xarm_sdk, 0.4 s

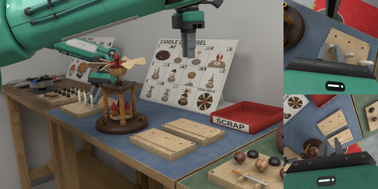R 654 -245 253, 0 0 -100, -34 -94 0, 22. L 552 190 51, -65 -18 -74, -26 97 -1, 25. Base. Camera -12 -865 362, 59 77 -24, 78 -62 -6
right.set_servo_cartesian([653.7, -245.3, 252.8, -180.0, 0.1, -19.8])
right.set_gripper_position(174)
left.set_servo_cartesian([552.2, 190.4, 51.3, -179.6, -42.2, -165.4])
left.set_gripper_position(190)
base.move(0.0, 0.0, 0.0)

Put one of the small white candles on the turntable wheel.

right.set_servo_cartesian([653.7, -245.1, 252.3, -180.0, 0.1, -19.8])
left.set_servo_cartesian([552.0, 191.8, 51.4, -179.6, -42.2, -164.9])
left.set_gripper_position(0)
